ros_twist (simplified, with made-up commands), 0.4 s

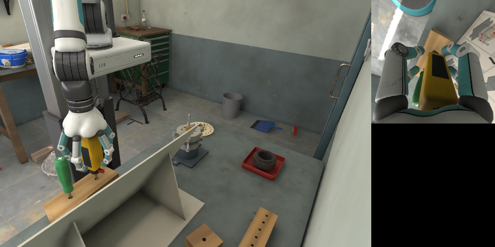R 367 -279 999, 0 0 -100, 90 -43 0, 68, tips 0 -42 147, 40 -13 147, 25 34 147, -25 34 146, -40 -13 147. Base. Camera 852 -571 1408, -46 73 -50, 83 55 4

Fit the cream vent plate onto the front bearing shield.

twist: {linear: {x: 0.002, y: 0.000, z: 0.104}, angular: {x: 0.00, y: 0.00, z: 0.00}}
gripper: {position: 0.068}
thumb: {thumb_x: 0.000, thumb_y: 0.000, thumb_z: 0.000}
index: {index_x: 0.000, index_y: 0.000, index_z: 0.000}
middle: {middle_x: 0.000, middle_y: 0.000, middle_z: 0.000}
ring: {ring_x: 0.000, ring_y: 0.000, ring_z: 0.000}
little: {little_x: 0.000, little_y: 0.000, little_z: 0.000}
cmd_vel: {linear: {x: 0.000, y: 0.000}, angular: {z: 0.000}}
